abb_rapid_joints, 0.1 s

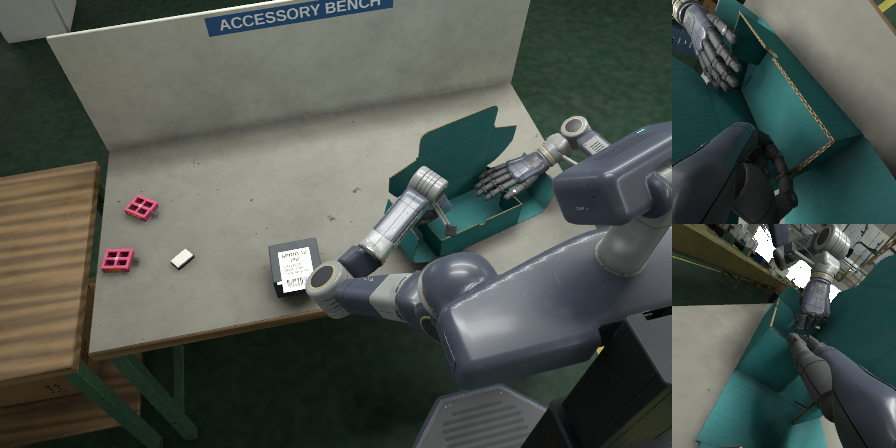R joints 34 57 -65 44 109 -90 -97, 522 -139 16, -9 37 -92, -14 91 38, 27, tips 49 106 74, 26 143 97, 4 153 102, -17 145 97, -40 123 85. L joints 39 57 -82 98 47 -77 -24, 492 112 43, 22 39 -89, -34 89 31, 0, tips 19 -37 106, 19 -52 107, 7 -45 63, -10 -43 56, -22 -42 51. Torso joints 545. Base. Camera -312 444 1172, 60 -8 -79, -22 -97 -6
T_ROB_R: MoveAbsJ [34.0,56.9,-65.1,44.4,109.3,-89.6,-97.5], vmax, fine, tool0;
T_ROB_R: g_MoveTo 27.3;
T_ROB_R: Set_thumb [48.9,105.7,74.3];
T_ROB_R: Set_index [26.3,142.9,97.2];
T_ROB_R: Set_middle [4.4,153.1,101.9];
T_ROB_R: Set_ring [-17.2,145.2,97.2];
T_ROB_R: Set_little [-39.8,122.6,85.1];
T_ROB_L: MoveAbsJ [38.8,56.9,-82.1,98.5,47.1,-77.2,-24.5], vmax, fine, tool0;
T_ROB_L: g_MoveTo 0.0;
T_ROB_L: Set_thumb [19.2,-36.9,106.0];
T_ROB_L: Set_index [19.3,-52.2,107.1];
T_ROB_L: Set_middle [6.8,-45.3,62.9];
T_ROB_L: Set_ring [-10.1,-43.4,55.6];
T_ROB_L: Set_little [-22.1,-41.9,50.9];
Set_torso [545.0];
Set_base [0.0,0.0,0.0];

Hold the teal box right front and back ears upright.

T_ROB_R: MoveAbsJ [33.4,56.8,-65.8,43.5,108.3,-89.9,-97.1], vmax, fine, tool0;
T_ROB_R: g_MoveTo 29.8;
T_ROB_R: Set_thumb [50.9,103.2,78.0];
T_ROB_R: Set_ring [-17.2,145.3,97.1];
T_ROB_R: Set_little [-39.9,122.4,85.1];
T_ROB_L: MoveAbsJ [38.5,57.0,-82.1,97.8,47.3,-77.4,-24.6], vmax, fine, tool0;
T_ROB_L: Set_thumb [19.4,-57.7,91.1];
T_ROB_L: Set_index [23.2,-33.2,93.2];
T_ROB_L: Set_middle [6.8,-45.0,62.9];
T_ROB_L: Set_ring [-10.2,-43.7,55.4];
T_ROB_L: Set_little [-21.6,-41.6,50.9];
Set_base [0.0,-0.1,0.0];
